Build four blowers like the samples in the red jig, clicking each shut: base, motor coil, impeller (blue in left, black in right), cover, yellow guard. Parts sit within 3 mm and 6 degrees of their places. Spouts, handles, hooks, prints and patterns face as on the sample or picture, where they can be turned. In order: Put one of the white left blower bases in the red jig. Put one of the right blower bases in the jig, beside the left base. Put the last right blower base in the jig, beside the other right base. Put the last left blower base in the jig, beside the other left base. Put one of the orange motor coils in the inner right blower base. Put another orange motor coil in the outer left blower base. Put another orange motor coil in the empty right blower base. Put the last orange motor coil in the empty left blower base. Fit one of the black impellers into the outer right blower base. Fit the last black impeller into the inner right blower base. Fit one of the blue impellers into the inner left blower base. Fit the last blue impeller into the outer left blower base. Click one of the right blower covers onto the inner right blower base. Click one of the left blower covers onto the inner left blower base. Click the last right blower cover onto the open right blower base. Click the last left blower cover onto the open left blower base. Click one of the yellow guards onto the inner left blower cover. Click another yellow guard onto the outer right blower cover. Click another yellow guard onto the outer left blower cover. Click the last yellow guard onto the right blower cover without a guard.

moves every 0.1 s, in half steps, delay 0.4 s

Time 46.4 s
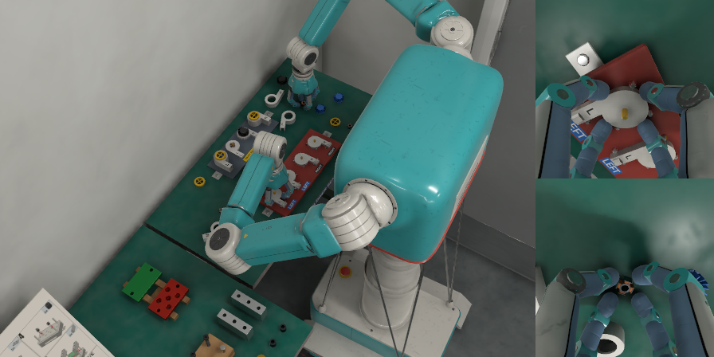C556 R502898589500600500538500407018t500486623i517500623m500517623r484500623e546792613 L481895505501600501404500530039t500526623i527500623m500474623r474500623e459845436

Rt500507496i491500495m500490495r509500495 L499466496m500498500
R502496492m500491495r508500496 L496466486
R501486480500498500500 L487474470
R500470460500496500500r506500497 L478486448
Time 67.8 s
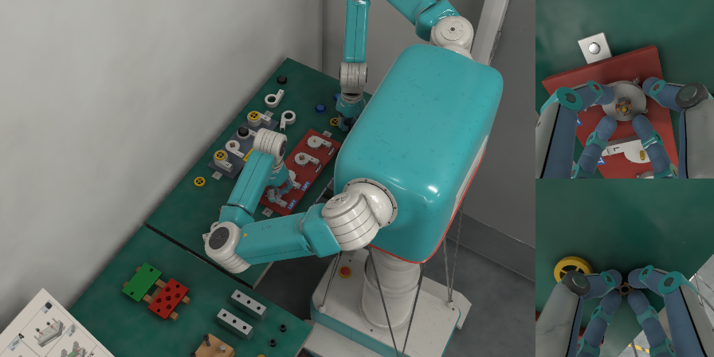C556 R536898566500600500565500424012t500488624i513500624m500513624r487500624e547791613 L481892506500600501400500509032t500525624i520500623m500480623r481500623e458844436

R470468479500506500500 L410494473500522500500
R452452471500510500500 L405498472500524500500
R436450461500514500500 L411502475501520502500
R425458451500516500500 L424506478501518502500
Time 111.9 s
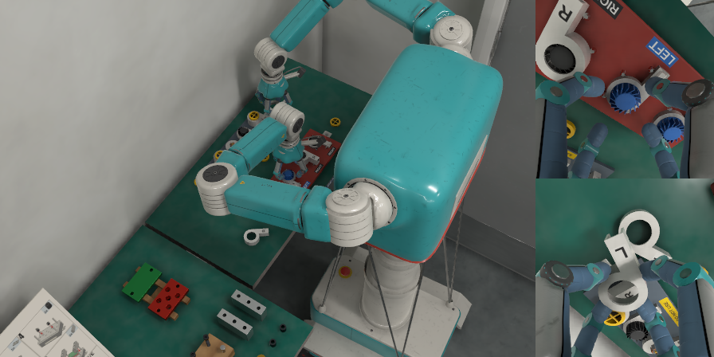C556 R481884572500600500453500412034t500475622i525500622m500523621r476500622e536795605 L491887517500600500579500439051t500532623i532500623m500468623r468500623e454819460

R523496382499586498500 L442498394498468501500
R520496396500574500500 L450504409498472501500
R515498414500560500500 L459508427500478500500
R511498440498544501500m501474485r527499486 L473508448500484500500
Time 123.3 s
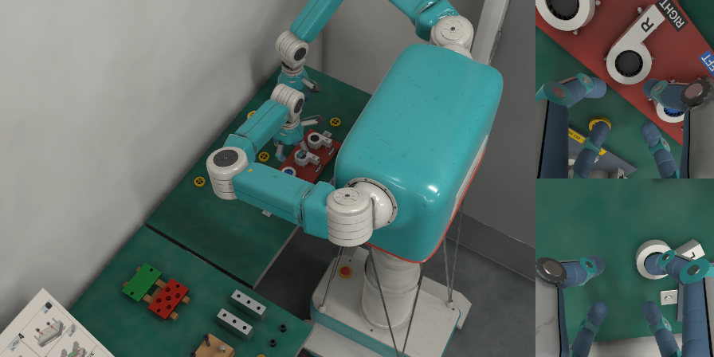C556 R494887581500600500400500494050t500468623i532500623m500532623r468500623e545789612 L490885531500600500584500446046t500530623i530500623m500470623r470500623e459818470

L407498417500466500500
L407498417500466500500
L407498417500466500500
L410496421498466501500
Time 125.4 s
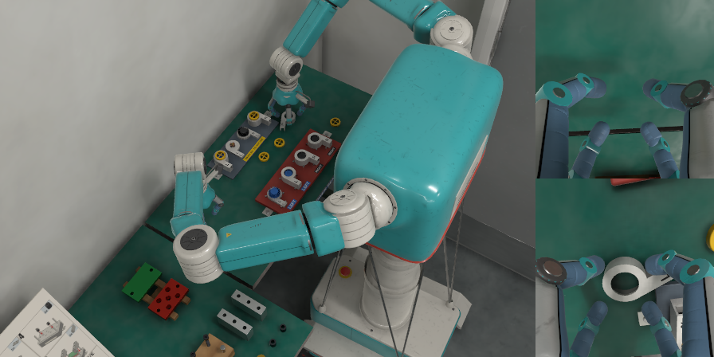C556 R491895576500600500400500496050t500468623i532500623m500532623r468500623e538797607 L435885484500600500599500513046t500530623i530500623m500470623r470500623e447811415

R502498499t500503501i497500501m500495500r505500500
R502500499t500511501i489500501m500489500r511500500
Rt500505499i491500498m500491498r509500498
Rt500503500i497500500m500497500r503500500
Rt500506498i493500498m500493498r507500498
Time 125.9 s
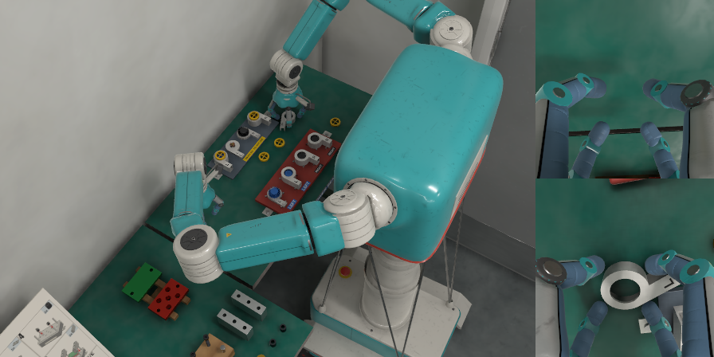C556 R491896576500600500400500496050t500468623i532500623m500532623r468500623e538797606 L435885484500600500599500513046t500530623i530500623m500470623r470500623e447811415

Rt500516494i480500492m500481492r519500492
Rt500523489i470500484m500470484r529500484
R501496497t500524488i468500481m500468481r531500482
R498488487500496500500m500469482r530500483
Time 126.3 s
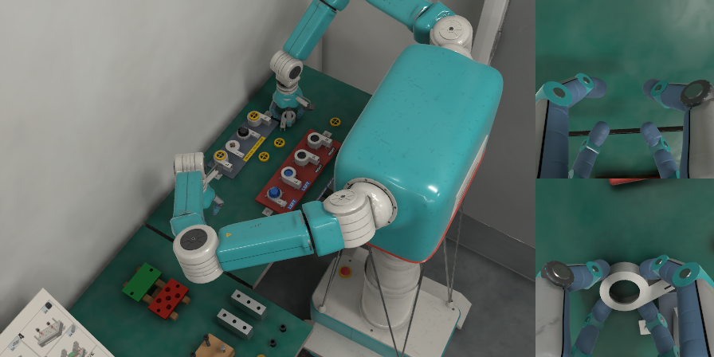C556 R491897576500600500400500496039t500473623i526500623m500526623r475500623e538798606 L435885484500600500599500513046t500530623i530500623m500470623r470500623e447811415

R497476471500488500500
R493460445500474500500m500470483e479472475
R490448420500462500500r529500484
R486450395500452500500
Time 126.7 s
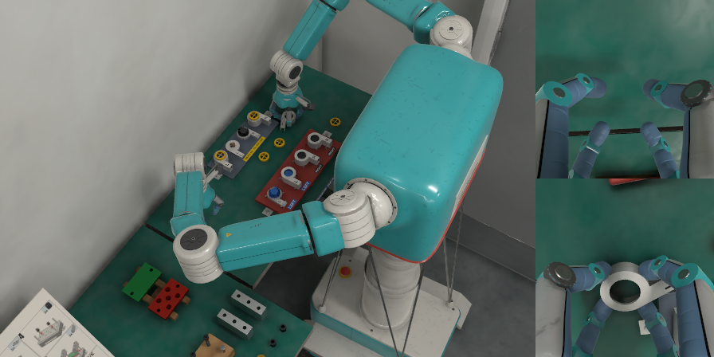C556 R491897575500600500400500496035t500476623i525500623m500524623r477500622e538798606 L435885484500600500599500513046t500530623i530500623m500470623r470500623e447811415

R484460377500446500500
R484474370500442500500e446496421
R482488368500440500500e446506411
R482496368500440500500e451520408
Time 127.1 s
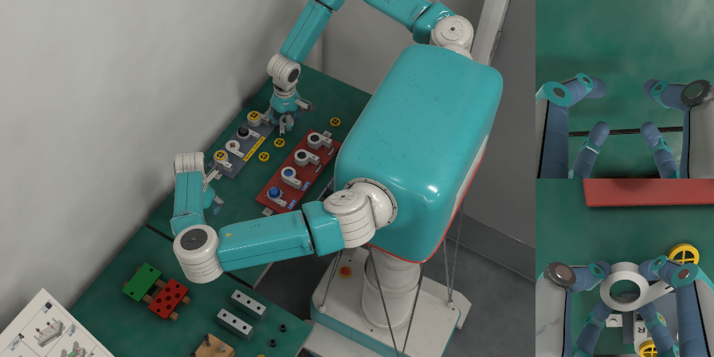C556 R489889564500600500402500478035t500476623i525500623m500524622r477500622e533792601 L435885484501600500599499513046t500530623i530500623m500470623r470500623e447812415

R483498372500442500500e459524405 L502498499
R485498390498450501500
R488498410498458501500
R492496436501470502500
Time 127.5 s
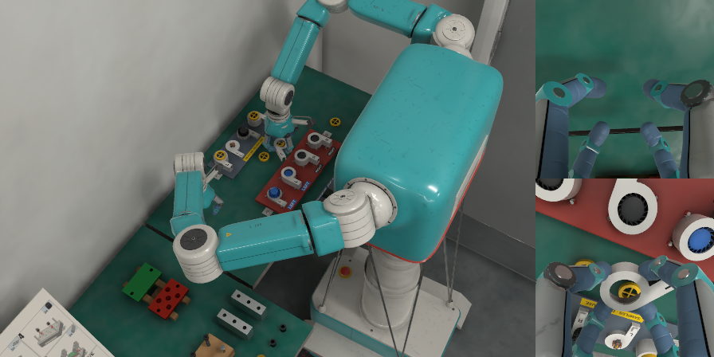C556 R484884533501600500425501434035t500476623i525500623m500524622r477500622e519793579 L435885484500600500599500513046t500530623i530500623m500470623r470500623e447811415

R496496462501482502500
R498496482
hold
hold
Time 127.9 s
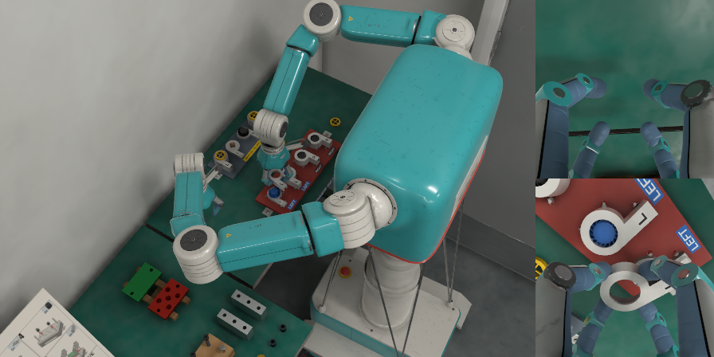C556 R481884512501600500450500413035t500476623i525500623m500524622r477500622e515797566 L435885484501600500599499513046t500530623i530500623m500470623r470500623e447811415

hold
R502502499
R502506499500498500500
R502512499
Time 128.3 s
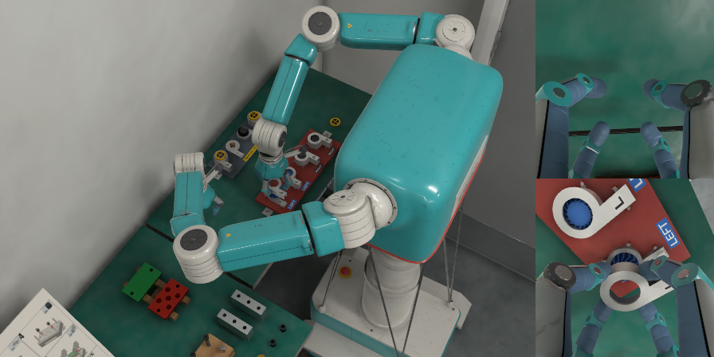C556 R480884507500600500457500410035t500476623i525500623m500524622r477500622e514798562 L435885484500600500599500513046t500530623i530500623m500470623r470500623e447811415

R502518499
R502518499
R500514500i468499482m501470483r529499484
R500514500i468499482m501470483r529499484
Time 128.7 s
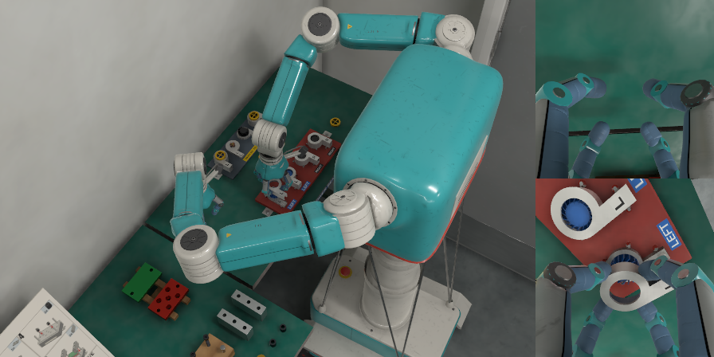C556 R480885507500600500458500409035t500476623i525500623m500524622r477500622e514799561 L435885484500600500599500513046t500530623i530500623m500470623r470500623e447811415

R502514499i468499482m501470483r529499484
R502510499t500524487i468499482m501470483r529499484
R502508499i468499482m502470483r529499484
R503510501i468499482m502470483r529499484e501502497
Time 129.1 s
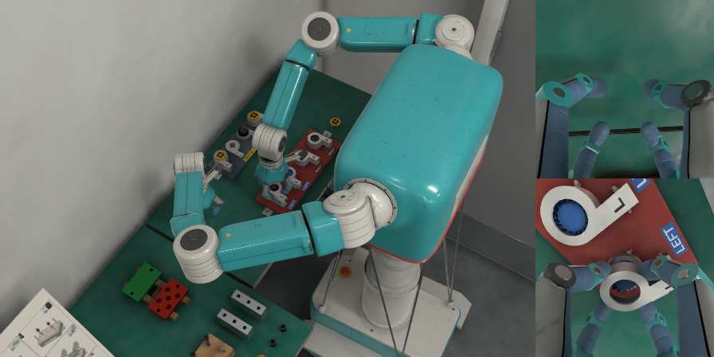C556 R480889507501600500458500409035t500476623i525500623m500524622r477500622e514802561 L435885484500600500599500513046t500530623i530500623m500470623r470500623e447811415

R503510501i468499482m502470483r529499484
R503514501t500523488i468499482m502470483r529499484
R503520501i468499482m502470483r529499484
R503522501i468499482m502470483r529499484
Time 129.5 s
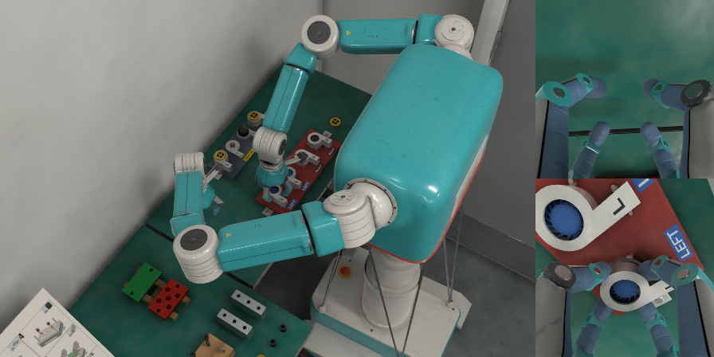C556 R480892507500600500458500409034t500476623i525500623m500524622r477500622e514804560 L435885484500600500599500513046t500530623i530500623m500470623r470500623e447811415

R504524502r529500483
hold
hold
R503512501t500512495i483500493m500484493r516500493 Lt500499500i497500499m500503499r503500499
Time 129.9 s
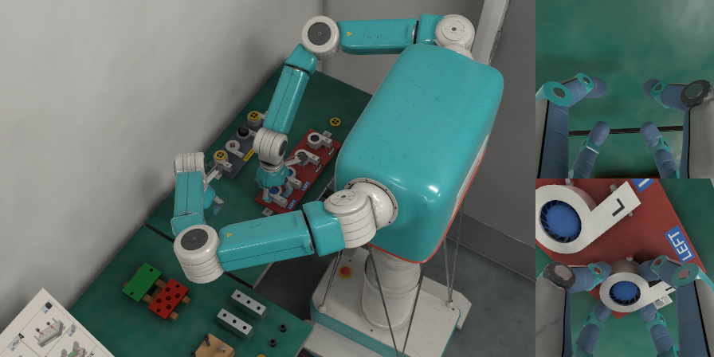C556 R480893507500600500458500409034t500476623i524500622m500523622r477500622e514804560 L435885484500600500599500513046t500530623i530500623m500470623r470500623e447811415

R503504501t500500501i499500500m500499500r500500501 Lt500492498i487500496m500514496r514500496
R503500501t500499500i501500500m500501500r499500500 Lt500498500i497500499m500504499r503500499
R503496501t500498500i502500500m500502500r498500500 Lt500491497i487500495m500513495r513500495
R503496501t500497500i503500500m500502500r498500500 Lt500502501i504500502m500495502r496500502
R502494499t500498500i502500500r498500500
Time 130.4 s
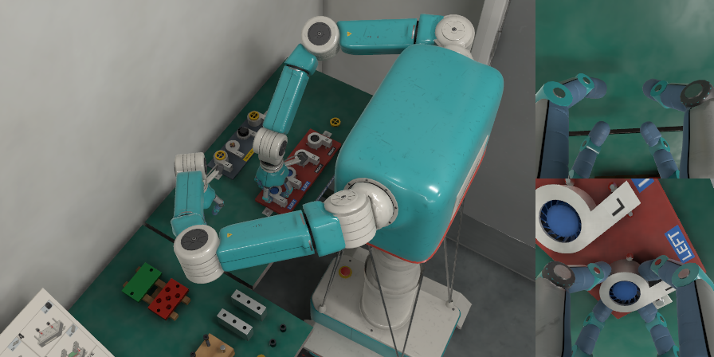C556 R480893507500600500458500409035t500475623i525500623m500524622r477500622e514804560 L435885484500600500599500513044t500529623i528500622m500472623r471500623e447811415

R500490500m500501500 Lt500504502
R500482500 L503498501500498500500
R504472502t500499500i501500500m500502500r498500500 L508498509500492500500
R507464507500498500500r498500500 L517498522500482500500
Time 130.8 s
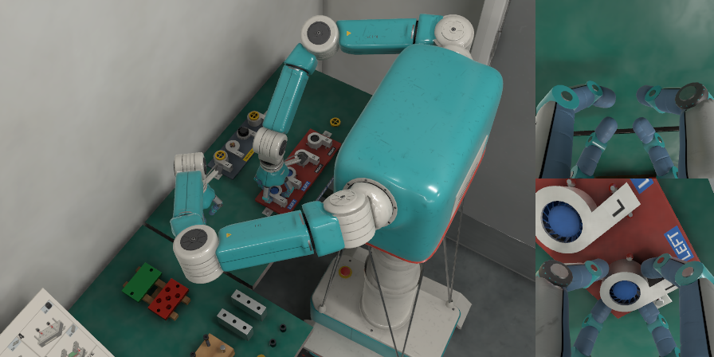C556 R481892507500600500458500409042t500472623i528500623m500527622r474500623e514804560 L435885484501600500599500513032t500524622i522500621m500479621r478500621e447811415

R516470521t500499500r498500500 L532496546500464500500
R526480536500496500500t500499500e507470536 L547496565500448500500
R542490556500496500500m500501500r499500500 L561498585500432500500
R554496575500494500500 L570498600500418500500
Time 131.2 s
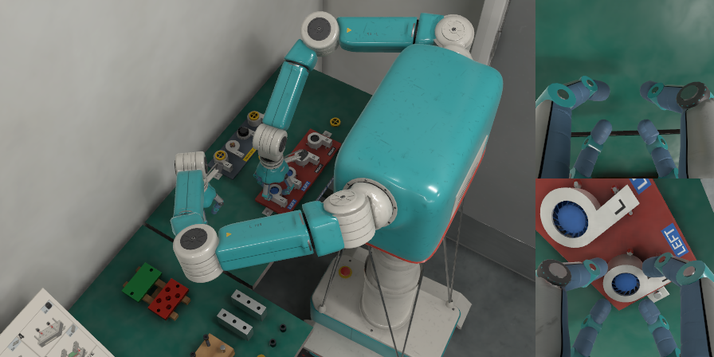C556 R481888507500600500458500409044t500471623i529500623m500528623r472500623e514802561 L436885485501600500598499518040t500527623i526500623m500474623r474500623e447812416

R562498586500494500500 L576498605500412500500
R565498591500494500500e537472581 L578498607500410500500
R567498590500492500500 L576500605500410500500
R567496590500492500500 L574504602500414500500
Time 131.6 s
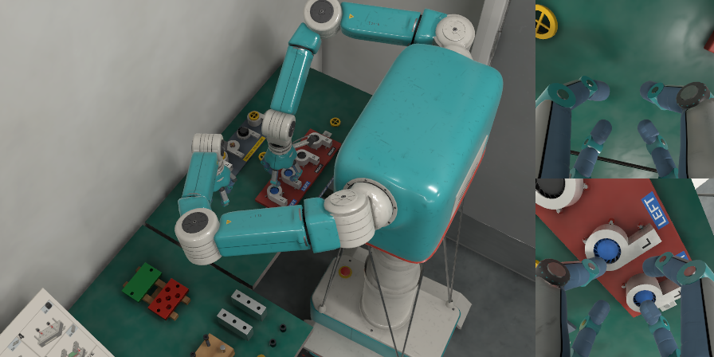C556 R488885517500600500461500408046t500470623i530500623m500529623r471500623e516795570 L447885501501600500582500558040t500527623i526500623m500474623r474500623e446815427

R568498592501492497500 L565512591500424500500
R566498593501492497500e561480570 L554518575502438499500
R565500591500494500500 L537516550503456501500
R562504586500494500500 L522512526501474502500
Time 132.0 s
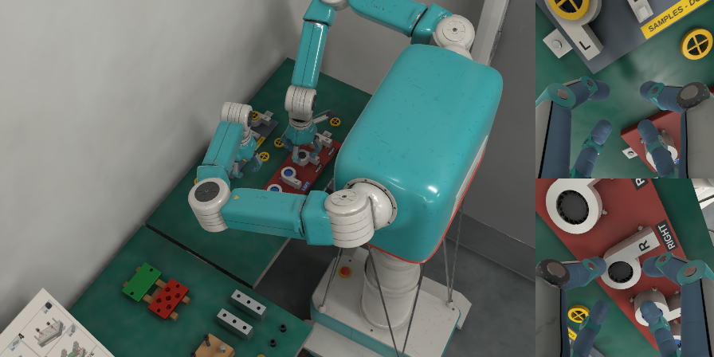C556 R502885537500600500466500406046t500470623i530500623m500530623r470500623e524790588 L463886524500600499528500596040t500527623i526500623m500474623r474500623e451821451

R557512575502494499500 L510506512500488500500
R546520563502494499500
R530518542
R519512526
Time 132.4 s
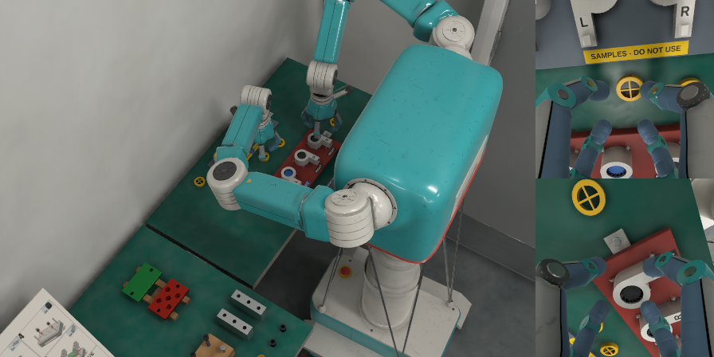C556 R516885557500600499471500404047t500470623i530500623m500530623r470500623e538785605 L473889539500600500487500599040t500527623i526500623m500474623r474500623e460825467

R510504512
R504500502
hold
hold
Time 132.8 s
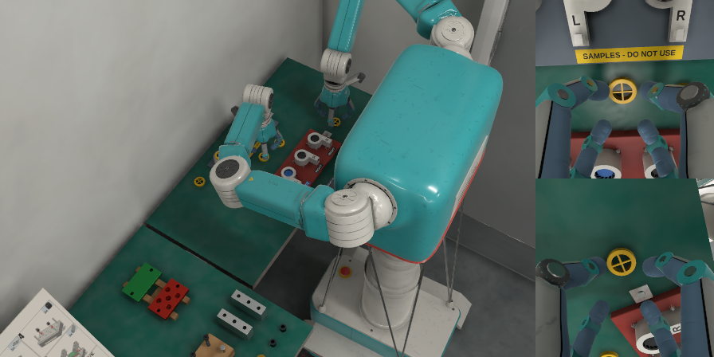C556 R525889570501600500474500403047t500470623i530500623m500530623r470500623e550786615 L474890540501600500484500599040t500527623i526500623m500474623r474500623e461826469

L502504499
L501512497
L501520497
L501524497
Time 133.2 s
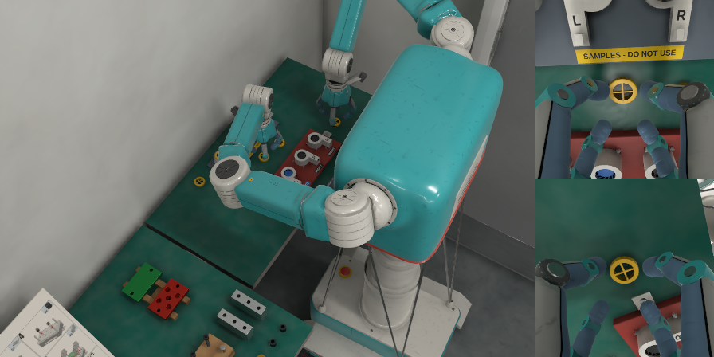C556 R526890570501600500474500403047t500470623i530500623m500530623r470500623e551787615 L474890540501600500484500599040t500527623i526500623m500474623r474500623e461826469

L501524497
L499520498501498502500
L502514499
L502508499500500500500
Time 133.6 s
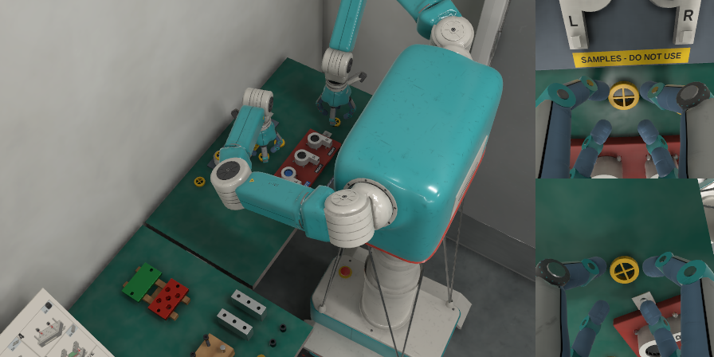C556 R526890570501600500474500403047t500470623i530500623m500530623r470500623e551787615 L474894540501600500484500599040t500527623i526500623m500474623r474500623e462828469

L502504499
hold
hold
L502498499t500495500i496500500m500504500r505500500
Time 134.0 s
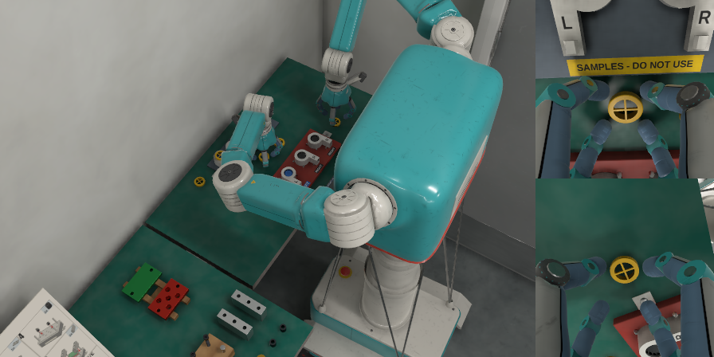C556 R526890570501600500474500403047t500470623i530500623m500530623r470500623e551787615 L474898539500600500483500599040t500527623i526500623m500474623r474500623e463830469

hold
Lt500495500i496500500m500504500r505500500
Lt500497500i496500500m500504500r504500500
Lt500497499i496500499m500504499r504500499
Lt500497499i496500499m500504499r504500499
Lm500504499r504500499
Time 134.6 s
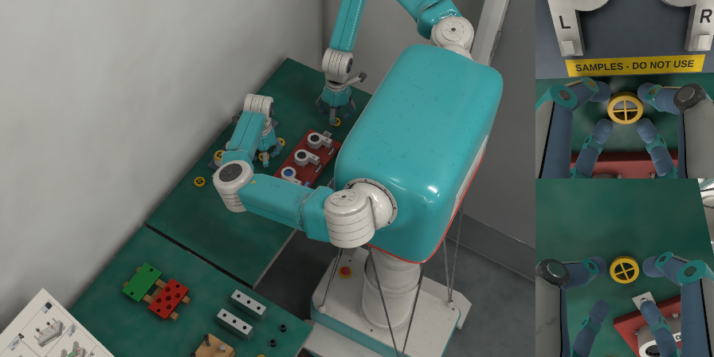C556 R526890570501600500474500403047t500470623i530500623m500530623r470500623e551787615 L474898539500600500484500599034t500523623i524500623m500476623r476500623e463830469

L502496499i497500499
L509488492
L520478480
L539458458500502500500
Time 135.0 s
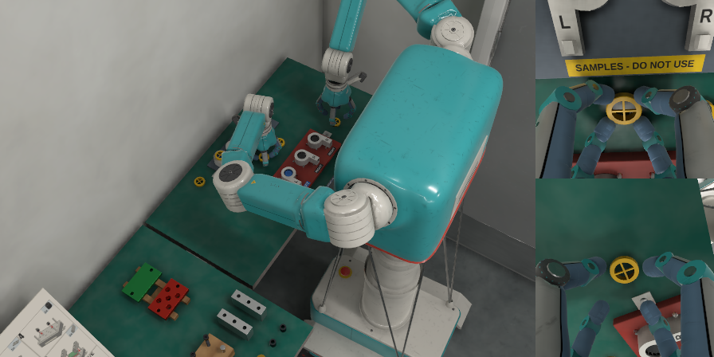C556 R526890570501600500474500403047t500470623i530500623m500530623r470500623e551787615 L474898539500600500484500599028t500520623i521500623m500479623r480500623e463830469

L555442438e473492455
L560442432500502500500
L558452435500504500500
L545470451
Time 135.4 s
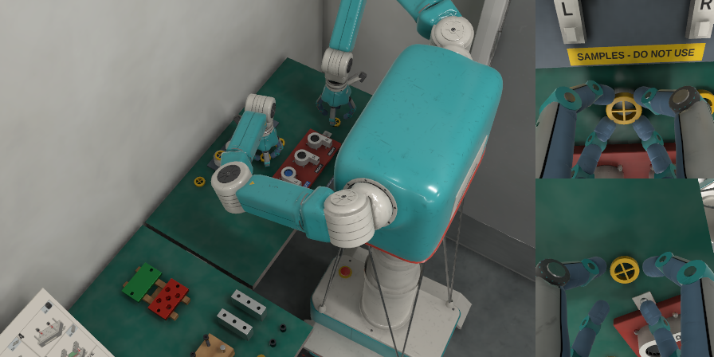C556 R526890570501600500474500403047t500470623i530500623m500530623r470500623e551787615 L476896537500600500484500599027t500520623i521500623m500479623r480500623e461830467

L528484470
L515494486
hold
hold
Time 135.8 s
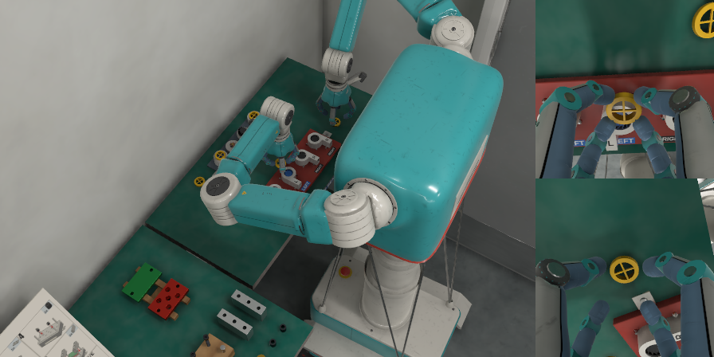C556 R526890570501600500474500403047t500470623i530500623m500530623r470500623e551786615 L488885523500600501486499599027t500520623i521500623m500479623r480500623e456827458

hold
L502502499
L503506501
L503512501500498500500
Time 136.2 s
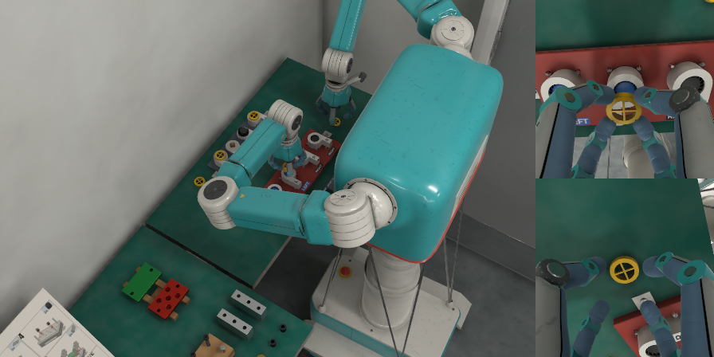C556 R526890570501600500474500403047t500470623i530500623m500530623r470500623e551786615 L491883519500600501486499599027t500520623i521500623m500479623r480500623e455827456

L503516501
L502518499
L500514500
L500510500
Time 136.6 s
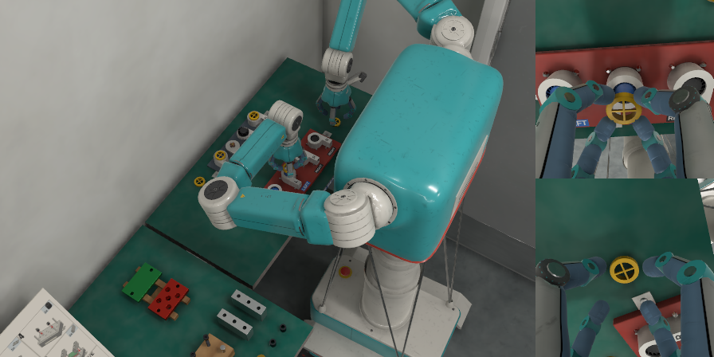C556 R526890570501600500474500403047t500470623i530500623m500530623r470500623e551786615 L492885520500600500486500599027t500520623i521500623m500479623r480500623e455828456

L502508499
hold
hold
Li498500499m500502499r503500499
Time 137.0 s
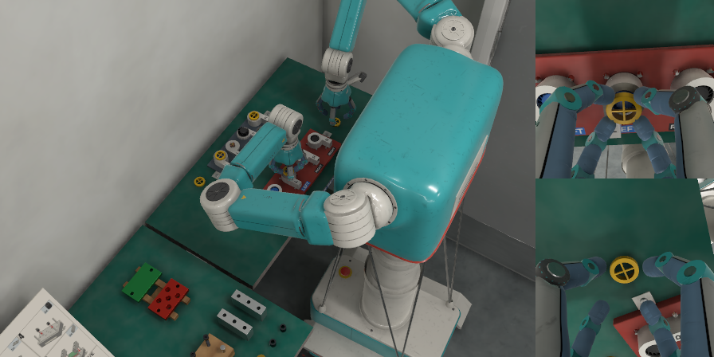C556 R526890570501600500474500403047t500470623i530500623m500530623r470500623e551786615 L492889520500600500485500599027t500520623i521500623m500479623r480500623e456830456

Lt500499500i499500500m500501500r501500500
L502494499t500501500i501500500m500499500r499500500
L500488500t500502500i502500500m500498500r498500500
L500480500m500498500r498500500
L500478500
L500484500t500501500r498500500
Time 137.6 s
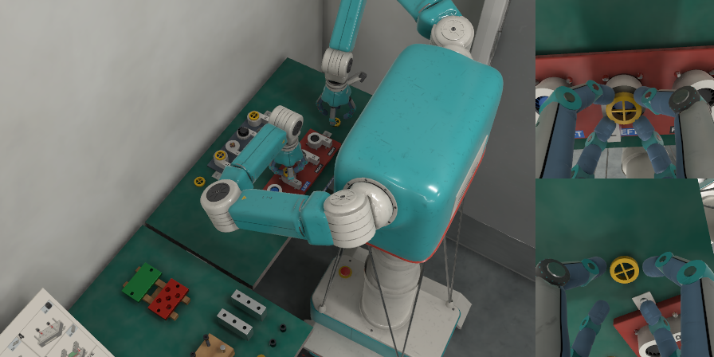C556 R526890570501600500474500403047t500470623i530500623m500530623r470500623e551786615 L492890520501600500485500599028t500520623i521500623m500479623r480500623e456831456

Lt500501500
Lt500501500
hold
Rt500503500i497500500m500497500r503500500 Lt500496500i497500500m500504500r504500500
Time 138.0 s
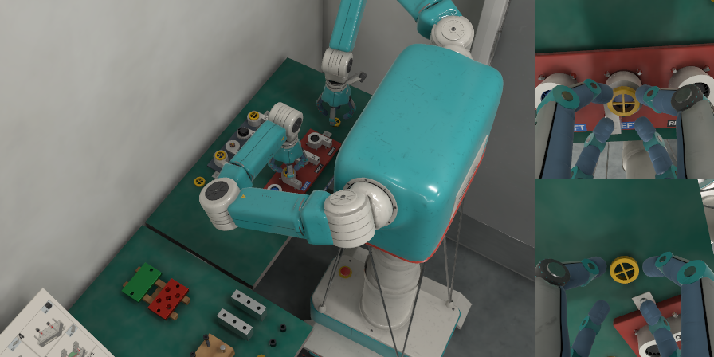C556 R526890570501600500474500403047t500470623i530500623m500530623r470500623e551786615 L491886520500600500485500599032t500522623i523500623m500477623r478500623e456829456

Rt500504499i496500499r504500499 L502498499i496500500r505500500
Rt500503500i498500500r502500500 L502500499t500495500m500505500r505500500
Rt500503499i497500499m500497499r503500499 Lt500495500i496500500m500505500r505500500
Ri497500499m500497499 Lt500496500i496500500m500505500r505500500
Rt500499501i500500501m500500501r500500501 Lt500497500i496500500m500504500
L502498499i498500500m500503499r503500499
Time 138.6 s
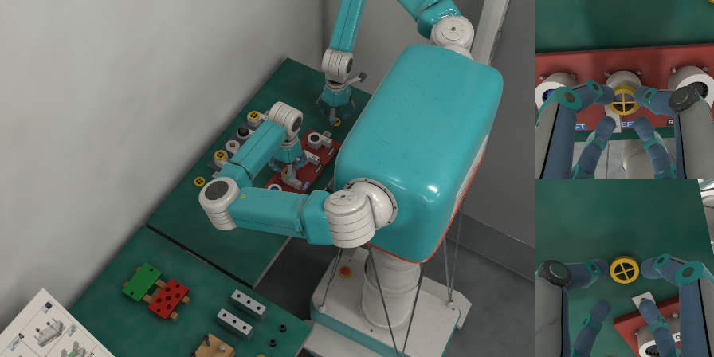C556 R526890570501600500474500403041t500473623i527500623m500527623r473500622e551786615 L491886520500600500485500599025t500519623i520500623m500480623r481500623e456829456

Rt500499501 Lt500497499i496500499m500504498r505500498
Lt500499499i499500499m500502499r502500499
R502504499 L502500499t500500501i499500501m500500501r499500501
R502512499501498502500 L502504499t500501501i500500501r498500501
R500520500 L500508500m500499501
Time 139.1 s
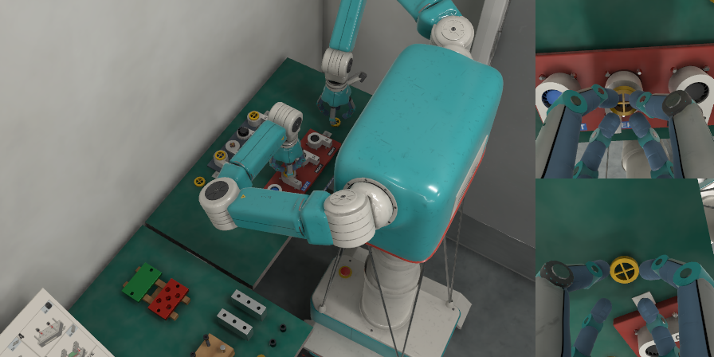C556 R526890570501600500474500403040t500473624i527500623m500527623r473500623e551786615 L491886520500600500485500599014t500514623i515500623m500486622r486500623e456829456

R502524499498500501500 L500510500
R502524499 L501512497
R502520499e488514493 L501518497
R500514500e491512494 L501522497
R498508501e496510498 L499524496
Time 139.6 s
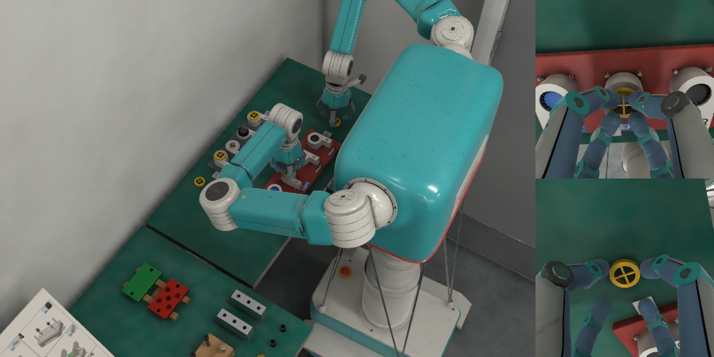C556 R525893570500600501475501403040t500473624i527500623m500527623r473500623e550789615 L491888520500600500485500599015t500514623i515500623m500486623r486500623e456830456

L499524498
hold
R500504500t500499500 L496514498i499500501
R500504500500500500500 L496504501r499500502
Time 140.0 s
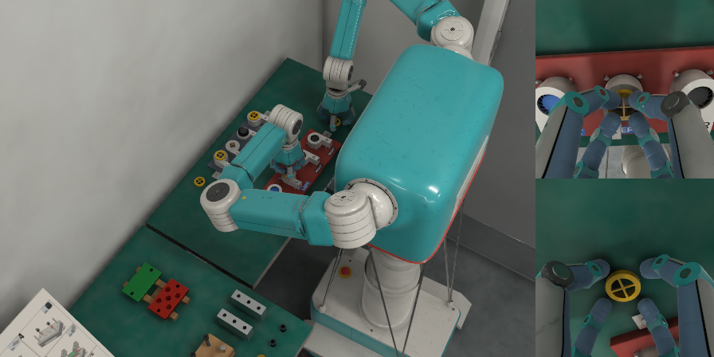C556 R526898570500600500475500403040t500473624i527500623m500527623r473500623e549792615 L491888520500600501485499599015t500514623i515500623m500486622r486500622e456830456

L496492501m500499502
Rt500499500 L498482501i500500501r500500501
L500468500m500500501
L500464500m500501499r501500499
